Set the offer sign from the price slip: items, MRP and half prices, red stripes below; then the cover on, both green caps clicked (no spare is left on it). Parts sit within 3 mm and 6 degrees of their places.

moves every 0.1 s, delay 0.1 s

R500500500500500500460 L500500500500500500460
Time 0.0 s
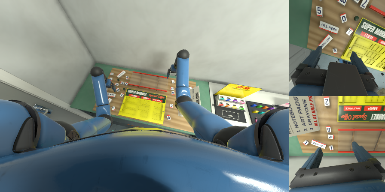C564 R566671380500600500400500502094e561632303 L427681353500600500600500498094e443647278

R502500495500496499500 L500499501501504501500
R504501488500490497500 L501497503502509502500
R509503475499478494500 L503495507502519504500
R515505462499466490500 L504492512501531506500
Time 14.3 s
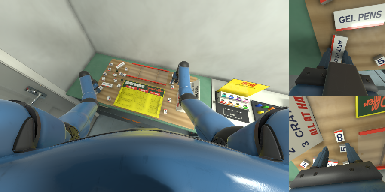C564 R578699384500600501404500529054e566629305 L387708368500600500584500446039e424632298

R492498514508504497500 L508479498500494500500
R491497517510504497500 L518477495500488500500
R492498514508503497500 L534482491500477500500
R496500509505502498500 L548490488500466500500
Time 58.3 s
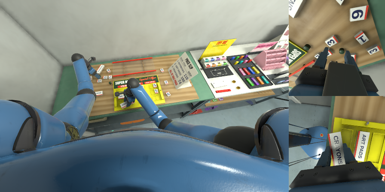C564 R468677321470594484452500588039e536645273 L394679389511598514422500562054e422623309

B492546444
B492542448
B493539452
B494535457
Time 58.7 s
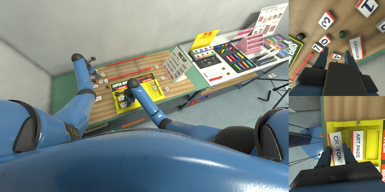C564 R469677321470594484452500588039e536645273 L394679389511598514422500562054e422623309

B495530463
B496524470
B496519477
R501499500 B497513484
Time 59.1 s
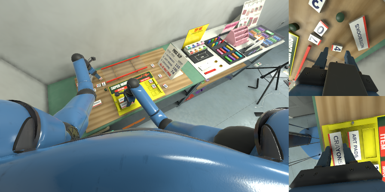C564 R469677321470594484452500588039e537645273 L394679389511598514422500562054e423623308

B498507491
hold
hold
hold
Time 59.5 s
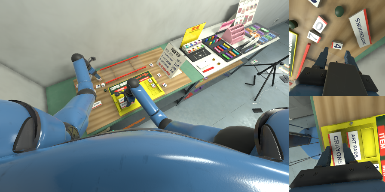C564 R468677321470594484452500588039e536645272 L394679389511598514422500562054e422623309

hold
hold
R500505500
R500510500
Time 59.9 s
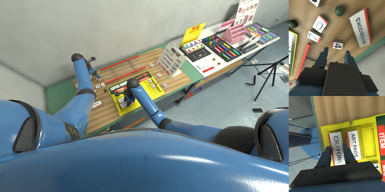C564 R468678321470594484452500588039e536645272 L394679389511598514422500562054e422623309

R501511500
R501508500
R500504500
hold
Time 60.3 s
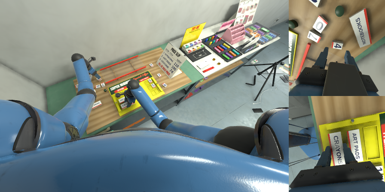C564 R468682321470594484452500588039e536646271 L394679389511598514422500562054e422623309

hold
hold
R501504500
R502508501
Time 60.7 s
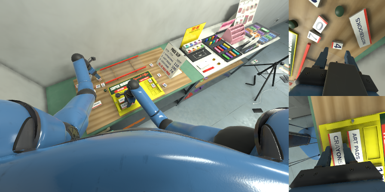C564 R468683321470594484452500588039e536646271 L394679389511598514422500562054e422623309

R501508500499499500500
R500506500
R500505500500500500500
R500504500
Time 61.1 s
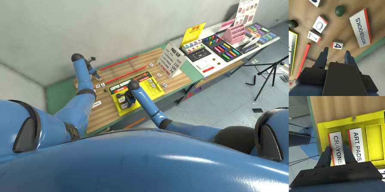C564 R469686321470594483451501587039e537646271 L394679389511598514422500562054e422623309

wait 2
R500501500
hold
R500501500500500500510
R500501500500500500508
hold
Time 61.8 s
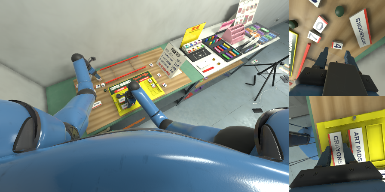C564 R469686322470594483452500587039e537646271 L394679389511598514422500562054e422623309

hold
R500499500
R500494500
R501488500
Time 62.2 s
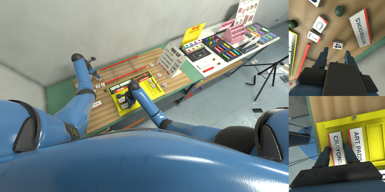C564 R469686321470594483452500587047e537646271 L394679389511598514422500562054e422623309

R507484505501500499500
R515484511502500497500
R529488522503500494500
R542494533504500492500
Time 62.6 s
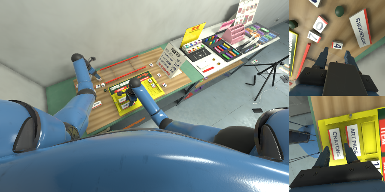C564 R476679327475596486452500588047e537645274 L394679389511598514422500562054e422623309

R550498539505500490500
R554500542506500489500
R553500541506500490500
R550500538505500490500
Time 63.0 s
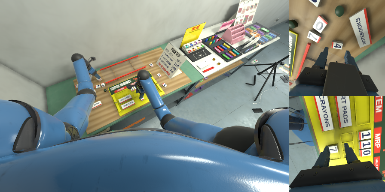C564 R498679345488599494452500588047e540643280 L394679389511598514422500562054e422623309

R542500533505500491500
R533500525504500493500
R523500517503500495500
R514500510502500497500
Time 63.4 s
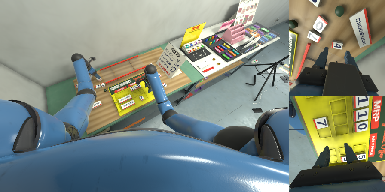C564 R513679356498600499452500588047e542642285 L394679389511598514422500562054e422623309

R506500504
hold
hold
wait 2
R499500501
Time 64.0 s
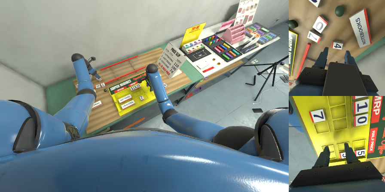C564 R514679358500600500452499587047e543642285 L394679389511598514422500562054e422623309

hold
hold
hold
L501510499
L501520499500499500500
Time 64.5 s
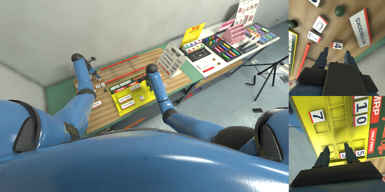C564 R514679358500600500452499587047e542641286 L394680389511598514422500562054e422623309

L501522499
L500517500
L500510500
hold
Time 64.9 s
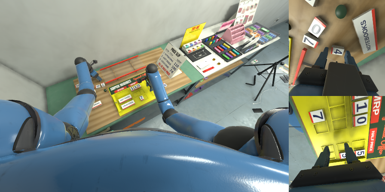C564 R514679358500600500452499587047e543641286 L394689389511598514421500562054e422623309

L500500500
L500500500500500500476
hold
hold
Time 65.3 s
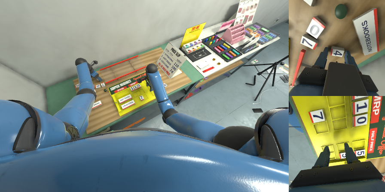C564 R514679358500600500452499587047e542641286 L394689389511598514421500562054e422623309

hold
hold
hold
hold
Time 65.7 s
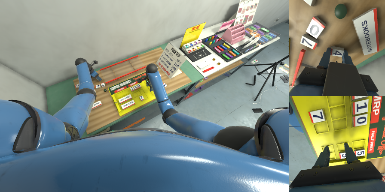C564 R514679358500600500452499587047e542641286 L394689389511598514421500562039e422623309

hold
R500497500 L500497499
R500491500e500491500 L500491499e500493499
R500483500e500482500 L500483500e500482500
R500477499e500478500 L500477500e500478500
R500474499e499479501 L500473499e500480499
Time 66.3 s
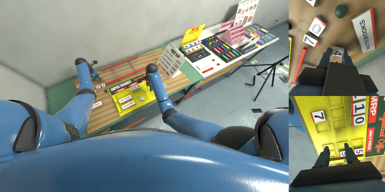C564 R514679358500600500452499587047e542640286 L394688389511598514421500562039e422622309

R500476499e499479501 L500476499e500481499
R500479500e500479501 L500479500e500480500
R500481500e500480500 L500481500e500480500
R500483500e500480500 L500483500e500480500
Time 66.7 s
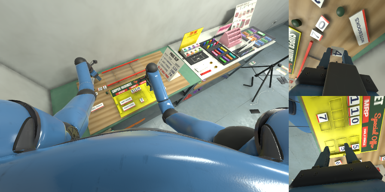C564 R514677358500600500452499587047e542640286 L394687389511598514421500562039e422622309

R501490500e500484499 L500490500e500483501
hold
hold
hold
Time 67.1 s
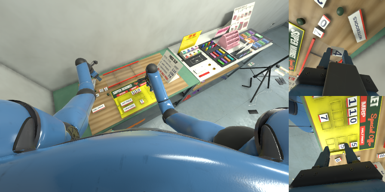C564 R514679358500600500452500587047e542641286 L394689389511598514421500562039e422623309

hold
hold
R506501500500499500507 L508499496500501500500
R515505501500497500500 L518499492500502500500
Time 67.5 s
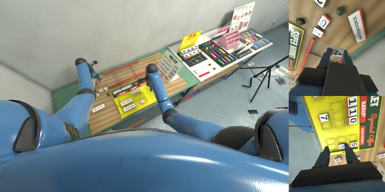C564 R515679358500600500451500587047e543641286 L395689389511598514421500562039e423624308

R530511504500495500500 L533501486500503500500
R543517507500493500500 L546503480500505500500
R551521508500491500500 L555504476500506500500
R554522508500490499500 L560504474500506500500
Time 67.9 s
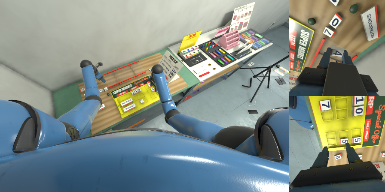C564 R529685361500600500444500583054e550643284 L411690382511598514425499566039e433636297

R553521508501491499500 L562505473499506500500
R550520508501491500500 L561505473499506500500
R541516507500492500500 L561505473499507499500
R532512506500494499500 L561505474500507499500
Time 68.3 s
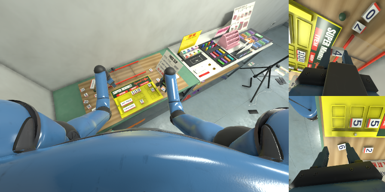C564 R552695364499600500433499574054e557643285 L437692371512599512432499573039e445645284

R522508503 L561505474500506499500
R513505502501498500500 L561505473500506499500
R505502501 L561504473500507500500
R501500500 L561504473500507500500
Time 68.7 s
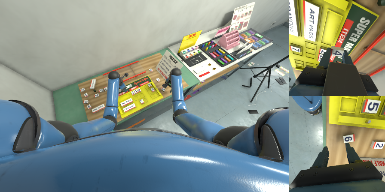C564 R560698366499600500429499570054e559643286 L464694359513599511439499579039e452649273

R500499500500500499500 L561504474499506499500
L559505475499506499500
L554505477500506499500
L547507480500505499500
